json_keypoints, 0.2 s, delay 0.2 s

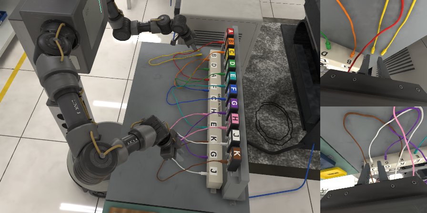R 508 -357 137, 50 0 -86, 1 100 0, 22. L 547 376 71, 47 17 -87, -33 94 0, 22. Base. Camera 473 -879 1178, -6 59 -81, 99 11 1
{"right": {"points": [447.1, -356.1, 240.5, 507.4, -377.4, 136.8, 507.6, -335.7, 136.8]}, "left": {"points": [490.6, 356.1, 175.2, 540.1, 395.8, 71.1, 553.8, 356.1, 71.0]}, "base": [0.0, 0.0, 0.000]}

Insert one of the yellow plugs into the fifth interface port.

{"right": {"points": [447.1, -356.5, 240.3, 507.4, -377.8, 136.6, 507.7, -336.1, 136.6]}, "left": {"points": [516.7, 363.5, 126.3, 566.5, 403.9, 22.7, 580.7, 364.4, 22.6]}}
